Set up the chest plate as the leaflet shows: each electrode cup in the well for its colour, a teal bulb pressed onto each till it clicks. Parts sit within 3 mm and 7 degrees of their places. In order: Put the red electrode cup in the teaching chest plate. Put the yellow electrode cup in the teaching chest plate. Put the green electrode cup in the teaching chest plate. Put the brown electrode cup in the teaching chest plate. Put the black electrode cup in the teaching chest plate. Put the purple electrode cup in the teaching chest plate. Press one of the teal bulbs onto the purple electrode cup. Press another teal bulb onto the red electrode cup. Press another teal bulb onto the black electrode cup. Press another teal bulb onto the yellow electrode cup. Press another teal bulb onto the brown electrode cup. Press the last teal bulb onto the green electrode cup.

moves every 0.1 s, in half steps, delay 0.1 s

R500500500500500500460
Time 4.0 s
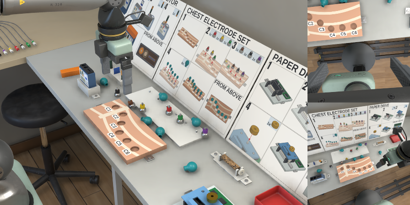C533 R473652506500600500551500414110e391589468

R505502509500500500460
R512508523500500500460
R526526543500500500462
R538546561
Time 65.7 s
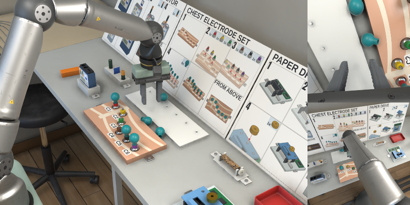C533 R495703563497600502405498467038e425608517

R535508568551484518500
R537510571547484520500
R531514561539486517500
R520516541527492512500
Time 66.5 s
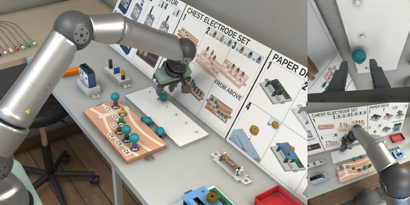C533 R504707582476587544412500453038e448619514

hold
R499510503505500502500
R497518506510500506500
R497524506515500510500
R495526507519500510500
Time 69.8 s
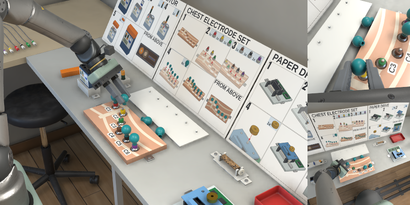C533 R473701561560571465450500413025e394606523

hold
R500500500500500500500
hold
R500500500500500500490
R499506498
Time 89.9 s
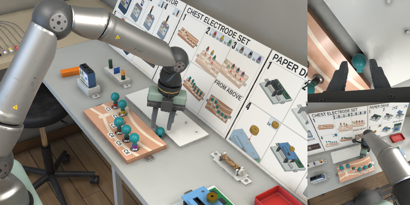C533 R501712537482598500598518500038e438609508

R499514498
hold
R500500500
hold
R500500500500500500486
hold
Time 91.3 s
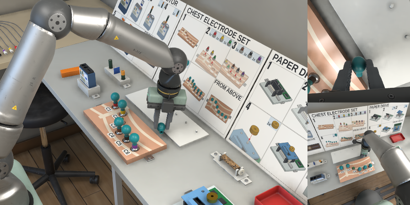C533 R502710538485599505598514511025e438607505

R530498522534454495500
R529504520531458499500
R527510520528464501500
R515516510517476502500e528518496
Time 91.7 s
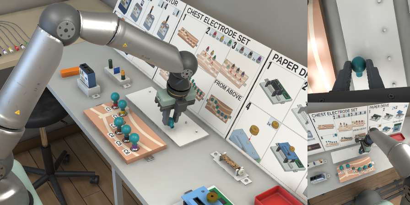C533 R509709543483596524589504546025e445609499

R505516504507490501500
R500510504
R501504497502500499500
hold
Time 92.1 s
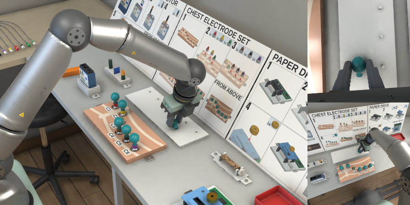C533 R511712545480593530583500556025e449612499

hold
R500502500498500501516
hold
hold
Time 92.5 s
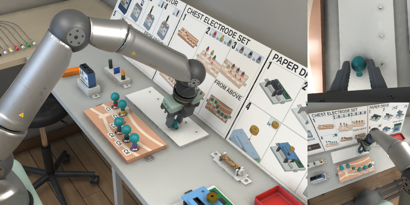C533 R511712544480593530583500556042e450612499

hold
R500500500499500498500
R500500500494500494500
R500500500486502492500
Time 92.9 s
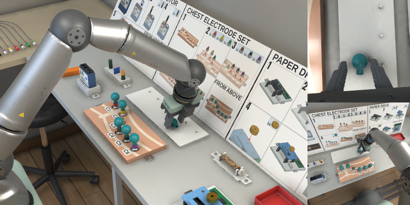C533 R511712544480594529583500556041e449612499

R500502500473502483500
R502502499462502475500
R501500497456504469500
R501500497453504469500
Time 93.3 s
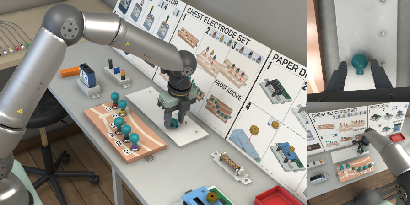C533 R511713544492599511584500555041e443611506

R501500497451502470500
R504500498451502470500
R502498499451504470500
R499498498455504472500e455538577
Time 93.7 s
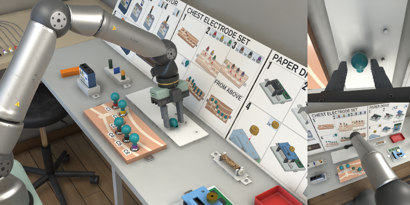C533 R512713543515596475585500553041e433613520

R500498500466502480500
R500498500479500486500
R501500497490500494500
hold
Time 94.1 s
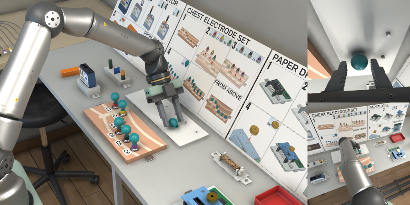C533 R512712543529583452586500551041e426620532

hold
R500504504504502503496
R499506507509502504500
R499508507510502506500
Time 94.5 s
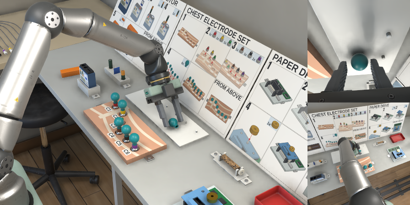C533 R511713544528583452586500551039e426620533

R498510505509502504500
R500508504506500503500
hold
R500500500500500500500
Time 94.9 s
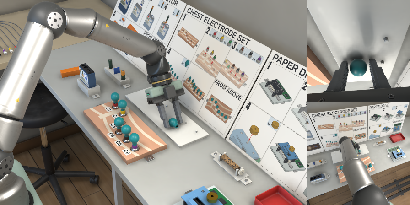C533 R511714545525587457587500550037e428619531

R498500501
R498500501500500500484
hold
hold
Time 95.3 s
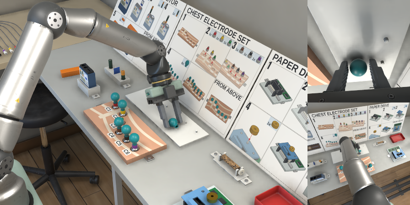C533 R511714545525587457587500550027e428619531

hold
R499498498
R495490498504498503500
R487480500511492508500
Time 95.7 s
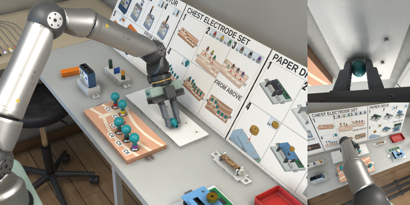C533 R511714545525587457587500550024e428619531

R470476503525484516500
R455476506536478524500
R451478506540474531500
R449484507540472535500
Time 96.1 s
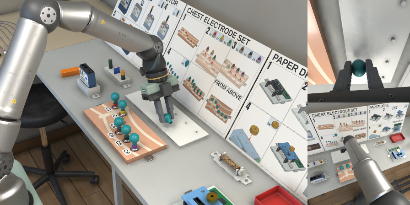C533 R505710546519595475580500559024e427609519

R451486506539474538500
R453486505537472539500
R455486504535472543500
R453488505534472545500e536508474
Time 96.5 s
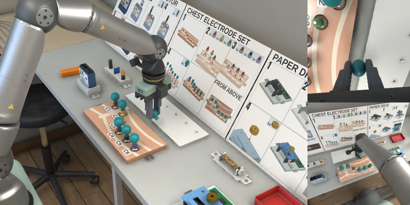C533 R494706547494600506566500575024e431603503

R453488505531472545500
R453488505528472546500
R452488504525472550500
R447488504523472551500
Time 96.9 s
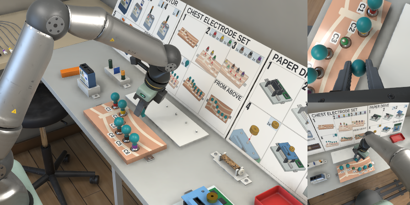C533 R483703548458588523548500588024e439605498

R443488504520474549500
R447490504516476546500
R460500501510482535500
R475510500506490519500
